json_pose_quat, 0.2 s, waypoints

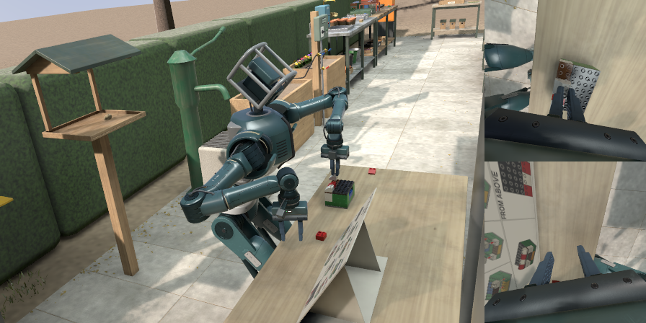R 235 -425 136, 1 0 -100, -99 -14 -1, 46. L 313 115 126, -1 0 -100, 99 -15 -1, 9. Base. Camera 527 -1619 917, -32 87 -38, 95 30 -10
{"right": {"position": [0.235, -0.425, 0.136], "rotation": [0.004, -0.756, 0.654, -0.003], "gripper": 0.046}, "left": {"position": [0.313, 0.115, 0.126], "rotation": [0.004, -0.760, -0.650, 0.002], "gripper": 0.009}, "base": [0.000, 0.000, 0.000]}

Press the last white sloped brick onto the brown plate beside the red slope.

{"left": {"position": [0.313, 0.115, 0.112], "rotation": [-0.002, -0.760, -0.650, 0.004], "gripper": 0.000}}
